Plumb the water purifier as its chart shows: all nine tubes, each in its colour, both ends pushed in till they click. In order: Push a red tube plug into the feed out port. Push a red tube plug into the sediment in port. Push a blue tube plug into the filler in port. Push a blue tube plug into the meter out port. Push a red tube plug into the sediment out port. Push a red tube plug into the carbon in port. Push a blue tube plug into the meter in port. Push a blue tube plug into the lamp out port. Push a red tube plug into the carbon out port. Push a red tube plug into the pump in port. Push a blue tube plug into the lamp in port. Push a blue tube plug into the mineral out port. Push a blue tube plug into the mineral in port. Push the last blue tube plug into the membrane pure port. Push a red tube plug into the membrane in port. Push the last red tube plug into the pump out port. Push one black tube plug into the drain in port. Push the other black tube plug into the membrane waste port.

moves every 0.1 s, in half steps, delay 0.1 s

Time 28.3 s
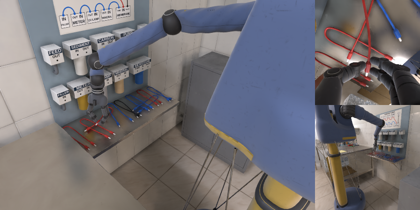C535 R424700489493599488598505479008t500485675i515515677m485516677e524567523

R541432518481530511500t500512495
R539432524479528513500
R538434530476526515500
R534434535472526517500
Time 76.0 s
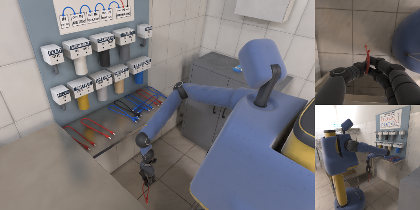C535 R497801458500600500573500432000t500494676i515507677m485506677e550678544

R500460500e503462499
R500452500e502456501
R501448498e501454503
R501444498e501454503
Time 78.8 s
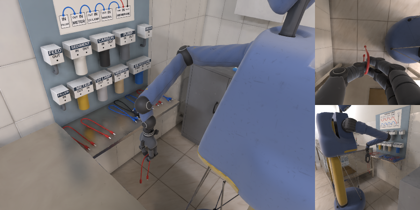C535 R497740458500600500573500432000t500494676i515507677m485506677e549616544

R499456497e502460501
R501456498e503460502
R501456498e503460502
R499460497e502462501
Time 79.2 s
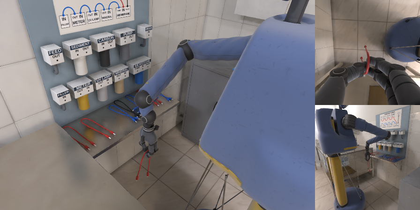C535 R497731458500600500573500432000t500494676i515507677m485506677e549608545

R499462497e502464501
R499462497e502464501
R500458500e503462502
R501460498e503462502
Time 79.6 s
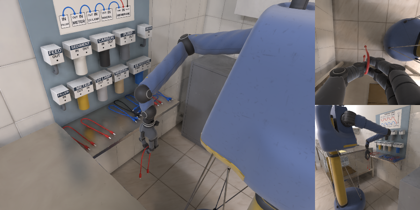C535 R497724458500600500573500432000t500494676i515507677m485506677e549602544

R499460497e502462501
R499458497e502462501
R499460497e503464502
R499460497e504464501
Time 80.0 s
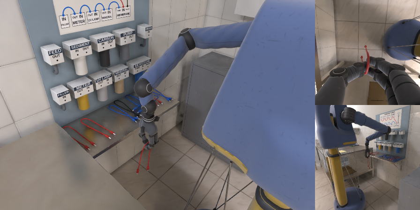C535 R497715458500600500573500432000t500494676i515507677m485506677e549592544

R499460497e503462499
R501460498e503460499
R501466498e503462499
R499472497e503472499
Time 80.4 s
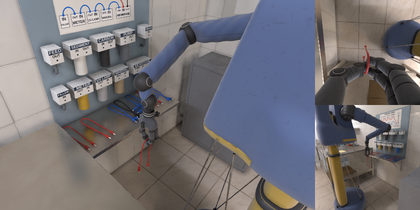C535 R497708458500600500573500432000t500494676i515507677m485506677e549586544

R499478497e502480501
R501486498
hold
hold
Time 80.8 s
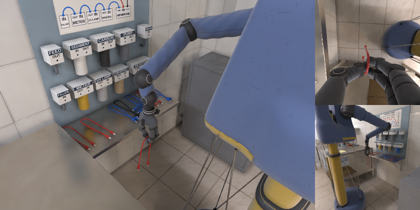C535 R497705459500600500573500432000t500494676i515507677m485506677e549581544

hold
R499496497
hold
R495496504502500501500
R487496513
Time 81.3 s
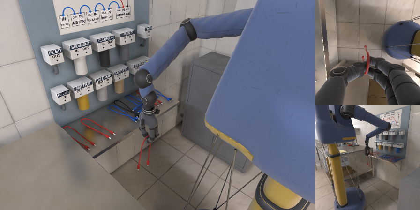C535 R497705459500600500573500432000t500494676i515507677m485506677e549581544

R474494528503500502500
R460494541502500504500
R450492553504500505500
R445492560504500505500
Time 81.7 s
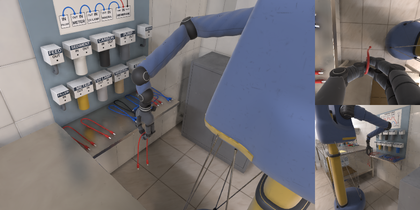C535 R489704467498600502573503432000t500494676i515507677m485506677e550578546

R441492562506500506500
R441492562506500506500e500476507
R446496555
R446500551503500502500
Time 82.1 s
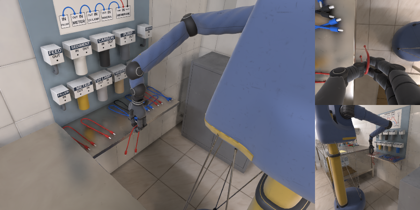C535 R477703481495600505573507432000t500494676i515507677m485506677e550574547

R450504546
R451504544
R454508544
R454508544
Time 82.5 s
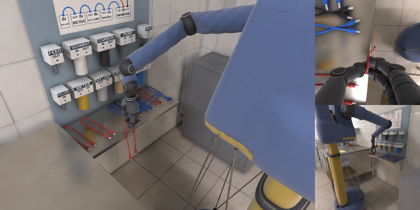C535 R468705489495600505573507432000t500494675i515506677m485506677e549573546

R452508542
R451506544
R452508542
R452508542e480496484
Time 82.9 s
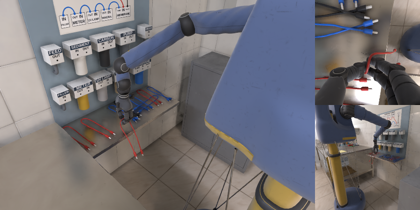C535 R458707499495600505573507432000t500494675i515506677m485506678e546574544

R455510537
R459510535
R464512531
R467512531
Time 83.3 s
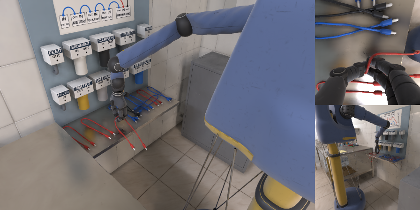C535 R449710507495600505573507432000t500494675i515506677m485506678e542573541

R469514528
R470514523
R474514521
R478512519
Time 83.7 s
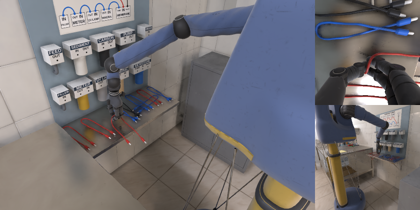C535 R442714514495600505573507432000t500494675i515506677m485506678e538576536

R484508513
R490502508
R496500502
hold
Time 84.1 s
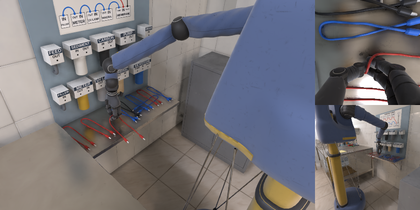C535 R439715516495600505573508432000t500494675i515506677m485506678e537577534

hold
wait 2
R496498502
R491500506
R489502509
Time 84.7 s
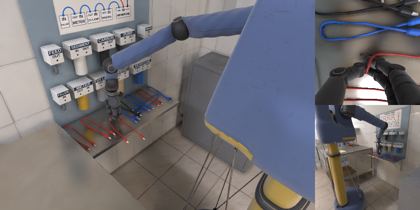C535 R439716517494600506573508432000t500494675i515506677m485506678e536577533

R490502508t500503499
R492500504t500497500i500503500m500503500
Rt500486501i500513501m500513501
Rt500481501i500517501m500519501
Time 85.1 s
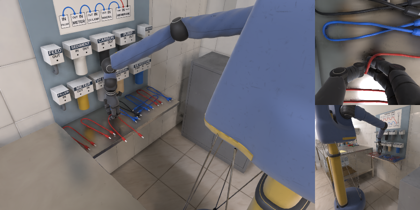C535 R437716519494600506573508432000t500494676i515507677m485507678e535577532

Rt500480501i500519501m500518500
Rt500488500i500515500m500514499
Rt500495500i500512500m500509499
hold
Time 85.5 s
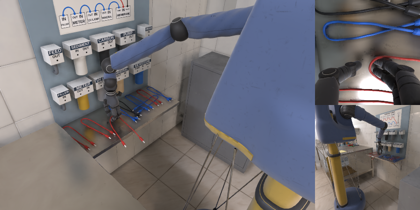C535 R437716519494600506573508432034t500472677i515527678m485529678e535577532

R501496498
R502492497i500501500m500499500
R501484496i500499500m500498500
R501474496i500498500m500497500
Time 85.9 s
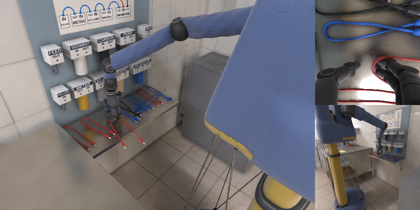C535 R437716519494600506573508432039t500471677i515532678m485532678e535577533

R502466497i500497500m500496500
R511458491498494499500m500496500
R522454481498486496500i500497501m500496500
R535450473496476495500m500496500
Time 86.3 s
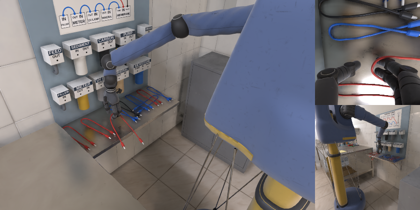C535 R438710518494600506574508433036t500471677i515529678m485529678e537573535

R545450463496468492500i500498501
R549456463496466492500
R543464464496468492500i500499500e509466516
R535474473497476493500e502472508
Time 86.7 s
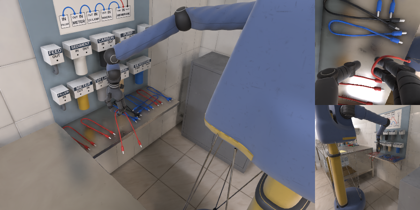C535 R446700512497600502586504450033t500471677i515527679m485526678e540565542

R520482482498486496500m500500501
R509492490498492496500i500500499
hold
Ri500500499
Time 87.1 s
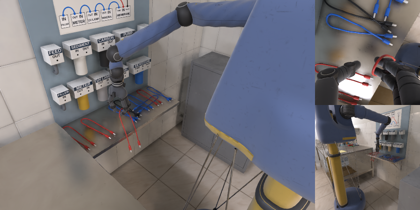C535 R451696508500600500592500461033t500471677i515526678m485526679e541561543

hold
Rm500500499
hold
R501496496i500501500
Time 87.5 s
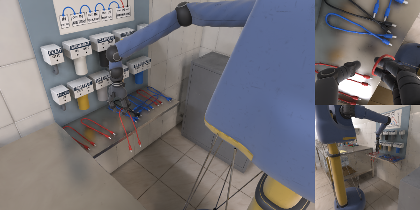C535 R451697508500600500592500461032t500471677i515526678m485526678e541561543

hold
Rm500501500
hold
hold
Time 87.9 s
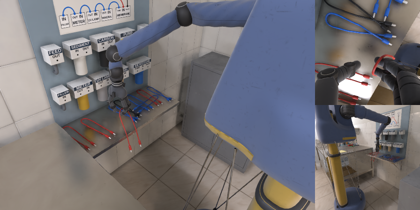C535 R451696508500600500592500461033t500471677i515527678m485527678e541561543

Ri500500501
R497500498502504501500t500505500i500496500m500495500
R492508502501510503500
R484520506502518504500t500505500i500495500m500495500
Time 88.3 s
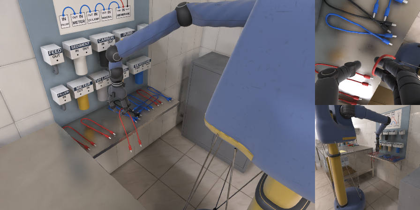C535 R451697508500600501591501459029t500474677i515525678m485526678e541561543

R473532511504530505500t500501500i500499500m500499500
R465540513504536508500t500504499i500498499m500497499
R462540518506536509500t500502500i500498500m500497500
R463536519506528506500t500502500
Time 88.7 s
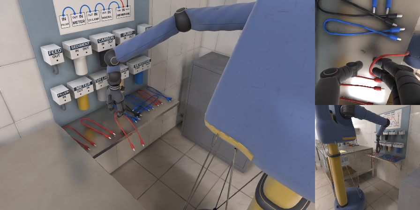C535 R444705512496600504579506438021t500478676i515521677m485522678e539570539

R465528520504518505500t500504499i500497500m500496499
R465524523t500501500i500499500m500498500
R467520524t500499501
R468518522502502501500t500498501m500499500
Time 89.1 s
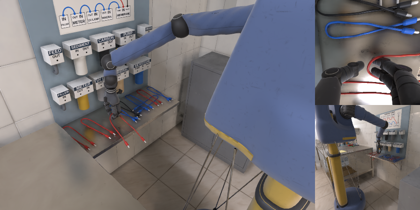C535 R436711517494600505573508433018t500480676i515519678m485521678e535574533

R471520521502502501500i500501501
R474516516
R482510512
R488502507t500492500i500509500m500507500
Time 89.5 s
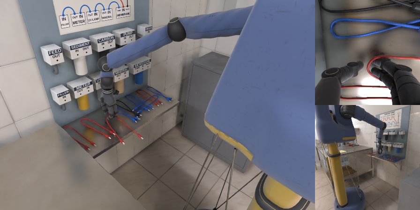C535 R431715520495600505573508432019t500479677i515520678m485521678e532577529

Rt500483500i500520500m500517500
Rt500478500i500530499m500526499
Ri500528498m500524498
Ri500521497m500518497
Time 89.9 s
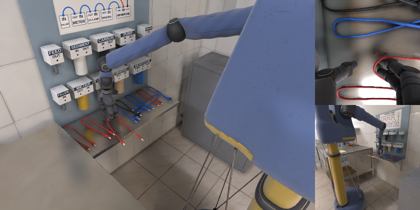C535 R430715521494600506573508432059t500460677i515542678m485542678e531577528

hold
Ri500504499m500503499
Ri500499500m500499500
Ri500496501m500496501
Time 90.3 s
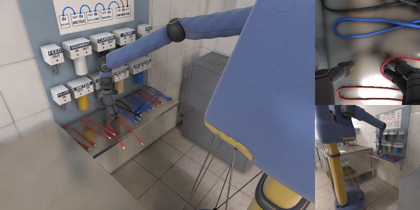C535 R430715521494600506573508432077t500456677i515556676m485555676e531577528

Ri500493502m500494502
Ri500493502m500492502
Ri500493501m500492501
Ri500494501m500493501
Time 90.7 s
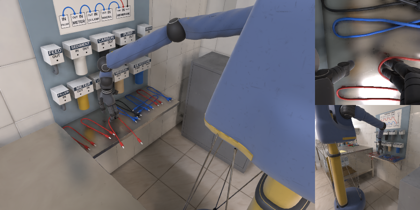C535 R430715521494600506573508432070t500455677i515548678m485548678e531577528

Ri500495500m500494500
Ri500496500m500495500
Ri500497500
hold
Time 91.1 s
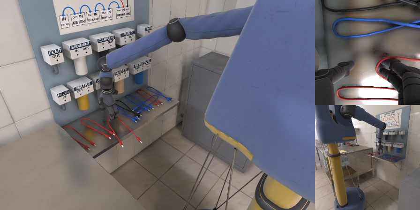C535 R430715521494600506573508432065t500455677i515543678m485543678e531577528

hold
hold
Ri500501500m500499500
R501498496500496500500
R496498492500484500500t500499499i500502500m500500499
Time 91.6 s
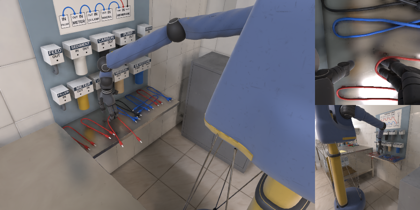C535 R430715521494600506573508432064t500455677i515541678m485542678e531577528

R492496487500474500500i500502500
R489496481500466500500i500502500m500501500
R490496479500464500500i500502500
R490496479500462500500t500501501
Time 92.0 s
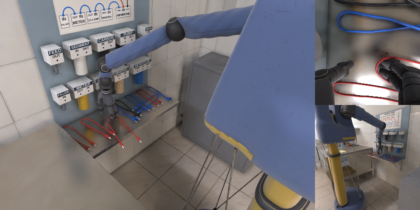C535 R429715519493600505583508445066t500454676i515543678m485542677e529576527

R491496477500462500500
R494496477500462500500
R494496477500462500500
R495496479500462500500
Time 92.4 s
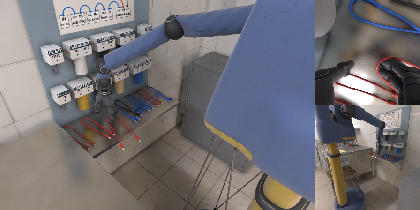C535 R427715515492600502595508470066t500455677i515544678m485543678e527573525

R497496476500462500500
R498496477500462500500e487484487
R501496477500464500500m500501500
R502496479500466500500
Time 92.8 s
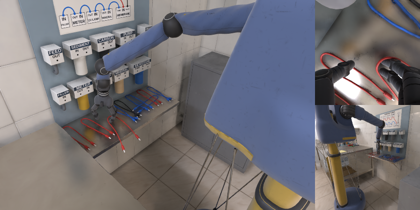C535 R426715511492600500600508497066t500455677i515544678m485543678e525570523

R502498482500472500500
R502498487500480500500
R502496489500486500500
Ri500499500
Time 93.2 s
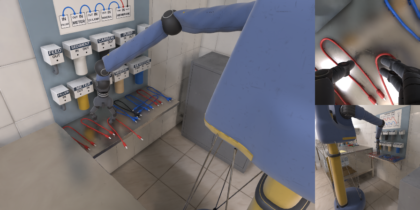C535 R426715507492600499598508518066t500455677i515544678m485544678e523567522

hold
R501498498
hold
R501496498
R502492497
